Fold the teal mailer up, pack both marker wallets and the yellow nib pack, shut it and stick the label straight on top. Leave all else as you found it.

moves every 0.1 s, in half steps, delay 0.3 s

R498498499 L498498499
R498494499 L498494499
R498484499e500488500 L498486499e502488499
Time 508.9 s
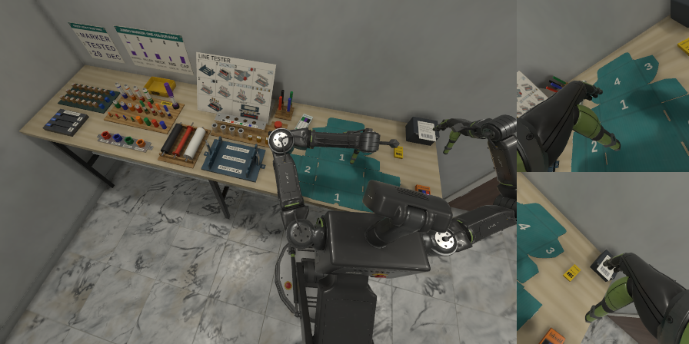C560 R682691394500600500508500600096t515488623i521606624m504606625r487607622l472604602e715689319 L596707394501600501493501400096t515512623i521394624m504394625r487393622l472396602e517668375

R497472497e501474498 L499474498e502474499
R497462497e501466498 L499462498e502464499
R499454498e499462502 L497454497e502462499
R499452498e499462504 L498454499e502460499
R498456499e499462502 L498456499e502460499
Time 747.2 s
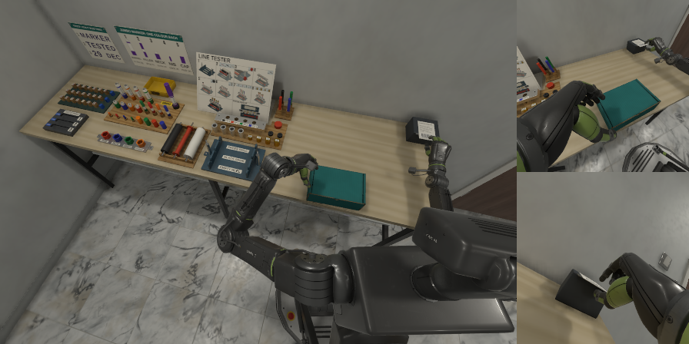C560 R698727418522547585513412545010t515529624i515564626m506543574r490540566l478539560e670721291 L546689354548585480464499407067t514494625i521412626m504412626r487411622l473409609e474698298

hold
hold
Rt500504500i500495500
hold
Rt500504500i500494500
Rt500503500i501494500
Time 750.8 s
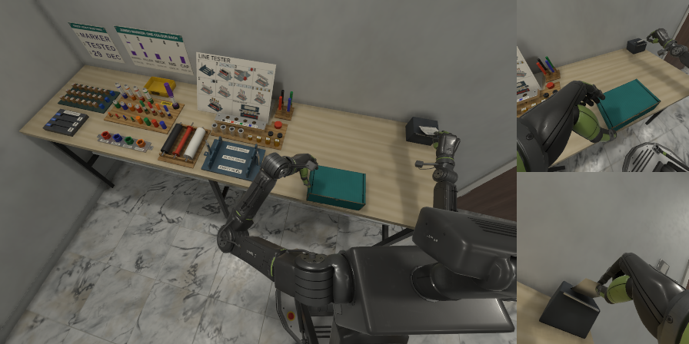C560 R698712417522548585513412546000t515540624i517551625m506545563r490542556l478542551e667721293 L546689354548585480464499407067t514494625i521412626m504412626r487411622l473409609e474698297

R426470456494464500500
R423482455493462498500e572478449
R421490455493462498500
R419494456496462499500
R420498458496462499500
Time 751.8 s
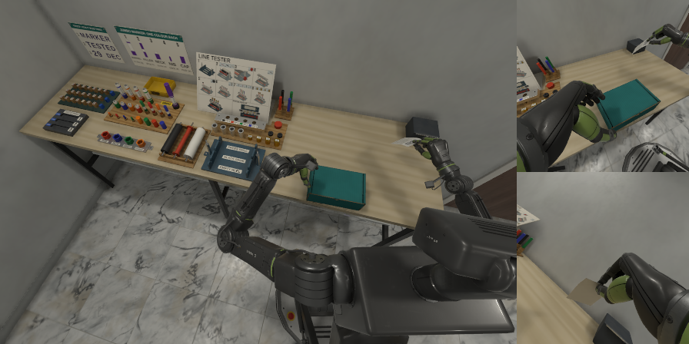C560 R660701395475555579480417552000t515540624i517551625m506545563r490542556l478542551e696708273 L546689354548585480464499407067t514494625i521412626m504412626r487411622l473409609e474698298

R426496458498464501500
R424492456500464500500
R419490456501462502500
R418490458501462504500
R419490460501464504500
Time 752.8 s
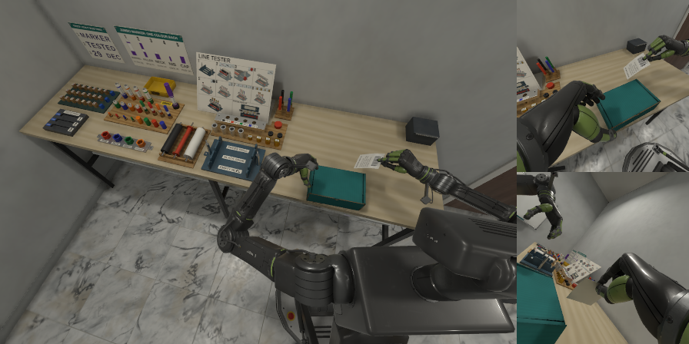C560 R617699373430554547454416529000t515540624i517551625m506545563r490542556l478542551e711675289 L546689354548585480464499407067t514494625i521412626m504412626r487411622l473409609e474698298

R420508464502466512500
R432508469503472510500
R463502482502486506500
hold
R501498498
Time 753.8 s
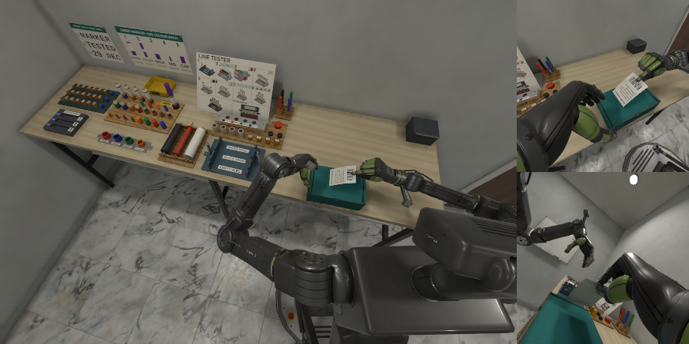C560 R591702361412544520458410510000t515540624i517551625m506545563r490542556l478542551e700683305 L546689354548585480464499407067t514494625i521412626m504412626r487411622l473409609e474698297

R490528503482508503500 L539540503
R496528501490504501500 L539542503
R504526499496502499500 L539542503
R507526496498502494500 L539542503
R509522495500500492500 L539542503
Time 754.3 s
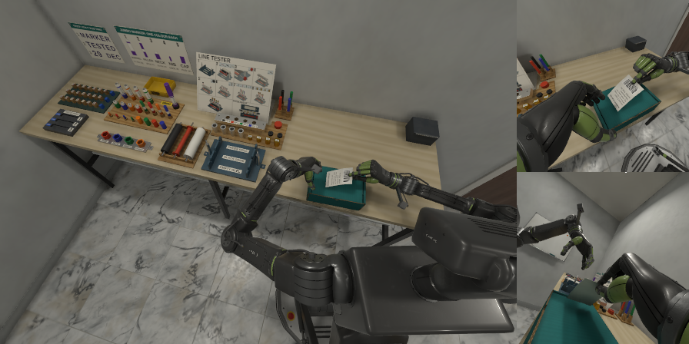C560 R589707361412544519460411522000t515540624i517551625m506545563r490543556l478542551e698686305 L552697354548585480464499407067t514494625i521412626m504412626r487411622l473409609e477701297

R511520495500500492500 L539542503
R510520497497500490500 L539544503
R508520498496500489500 L539542503
R506520498498500488500 L541532498
R503520497498500488500 L543520491
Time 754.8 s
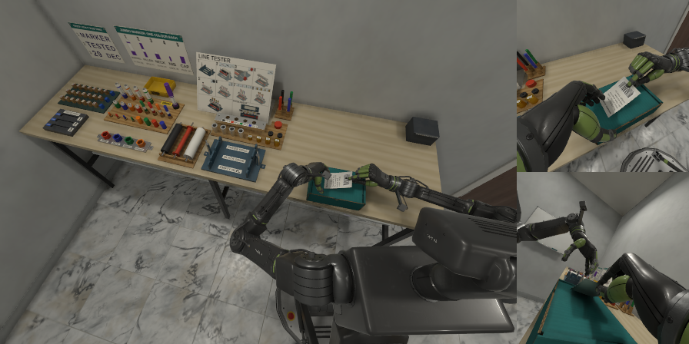C560 R592714361415550519455414524000t515540624i517551625m506545563r490543556l478542551e698687304 L563709356548585480464499407067t514494625i521412626m504412626r487411622l473409609e484708297

R503512497498500492500 L536518489
R501502498499500496500 L523522493
L511524495
L501520498
L499512498
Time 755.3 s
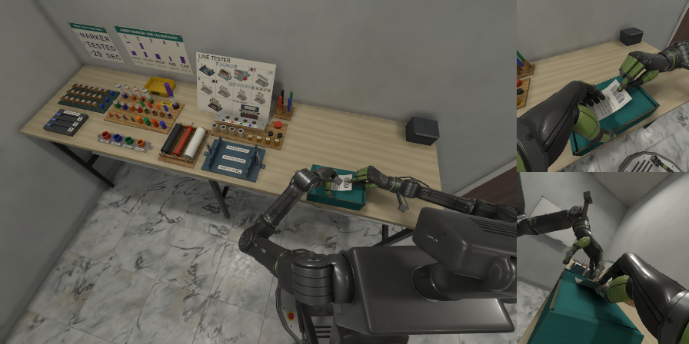C560 R593719361420557517447419526000t515540624i517551625m506545563r490543556l478542551e699685304 L574717355548585480464499407067t514494625i521412626m504412626r487411622l473409609e491713297

hold
hold
Rt502507497i501491496 Lr498498501
Rt501503499i501496499 L501510496
Rt500499500i500501500
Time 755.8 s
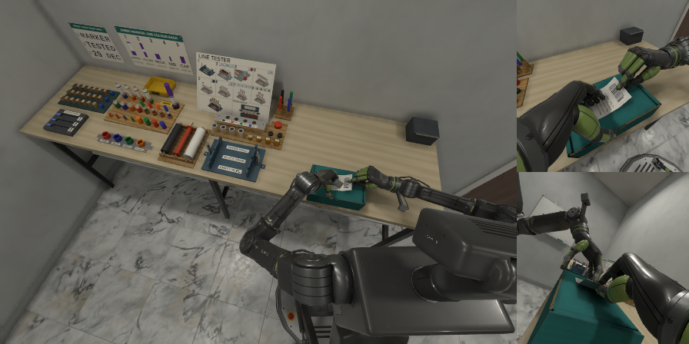C560 R593719361420558517447419526000t515540624i517551625m506545563r490543556l478542551e699684305 L574720355548586482464500407067t514494625i521412626m504412626r489412621l473409609e492715295

R501498498t500497500i500503500 Lr497497501
R510498497t500495500i499505500 Lr497497501
R517496495t500492500i498509500m500499504r500498503l500498503e511486495
R523494493t500492500i499508500r500497504l500499503
R527490492t500494500m500499507r500498506l501498506 Lr496499501
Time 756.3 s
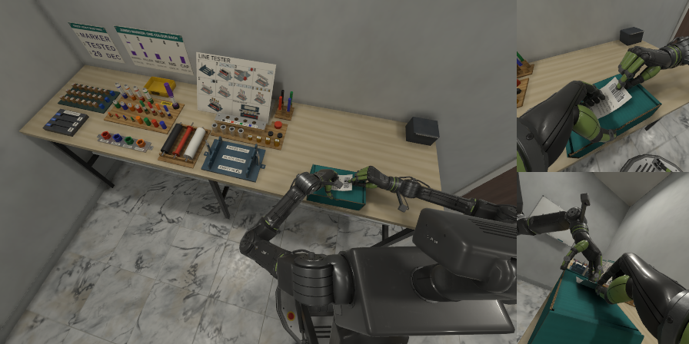C560 R593719360420558517447419525000t515538624i517552625m506545563r490543556l478542551e699684305 L574720355548586482464501407067t514494625i521412626m504412626r489412621l473409609e492715295

R533486490t501496500m500500503r500500504l501499503
R541480490m500498505r500500503 L497508497r495501501
R546478488m500499504r500500502l500500502 L503498495
R545478484t500492500i499508500r500500502 L513488494r495502500
R546468467t500478499i499520500m500500502r500500502 L534488489r497503500
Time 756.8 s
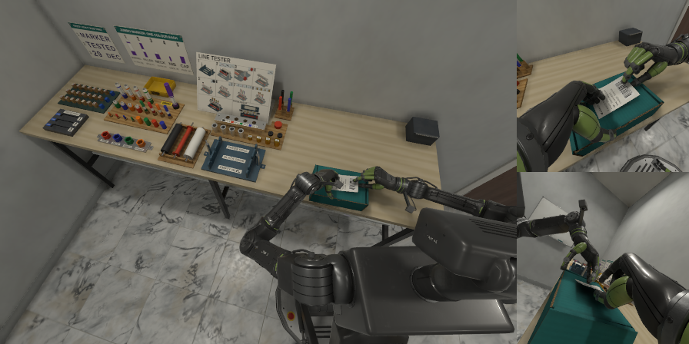C560 R600717359420558517447419526010t515528624i516561625m506544569r490541562l478540556e703681302 L575720355549585482463501407067t515494625i521412626m504412626r489409622l473409609e492715295

R551456449t500463497i499530500m500501502r500500502l500500502 L550496487r501502500
R554452437t501457494i500534499 L536508487r503501500
R551456440t502465492i500525498 L514516491r502501500
R529472464t503479493i501513498 L501514496r502500500
Rt501491495l501499500 L497510497
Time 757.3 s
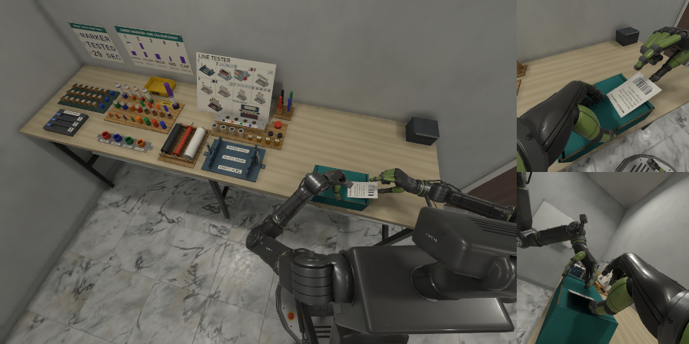C560 R615709350420558518447419526051t516499624i514586626m506543574r490540565l478540559e711671291 L583719353548585480464499407067t515494625i521412626m504412626r485411622l473410609e498716298

Rt499498499 L499498498
Rt498503501 L506488492
Rt498507504 L522488476r499501500
R499498496t498509504 L537492464
Rt498510504 L540498459
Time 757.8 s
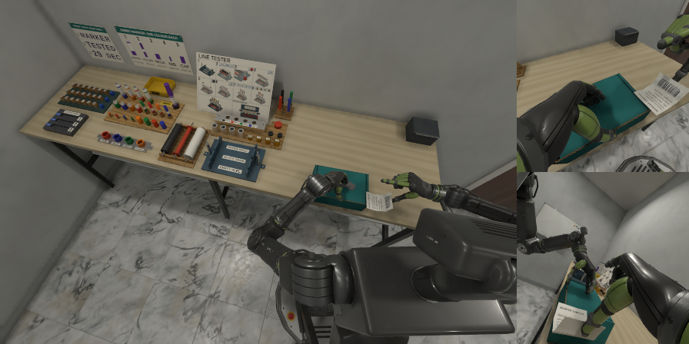C560 R620704344420558518447419526088t517472616i515606624m506544575r490540566l479539559e716664281 L584720352548586481464499407067t515494625i521412626m504412626r488411622l473410609e499717298

Rt499509504 L533502465
Rt499508503 L517512480
Rt500506502 L504518493
L497512497
R498498499t500502501 L499508496
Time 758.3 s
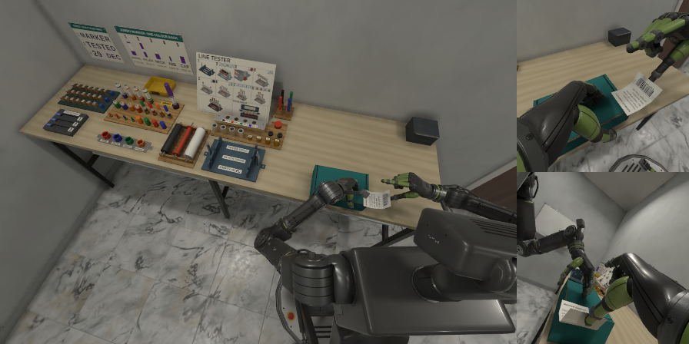C560 R620704344420558517447419526075t515485622i515606624m506544575r490540566l479539559e716664281 L594719344548585480464499407067t515494625i521412626m504412626r487411622l473410609e505720298

L500496500
L502486508
L505486530r499500501
Rt500499500 L509490550
Rt500499499 L510496553
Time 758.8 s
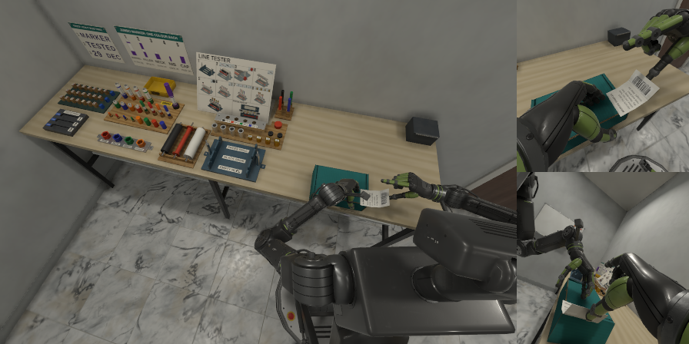C560 R620704344420558517447419526070t515490624i515606624m506544575r490540566l479539559e716664281 L594720344548586481464499407067t515494625i521412626m504412626r487411621l473410609e505720297

Rt501498499 L510502545r501500500
L503510524
Rt501498500 L500514506
L497512497
Rt500499500 L497508497r498499500
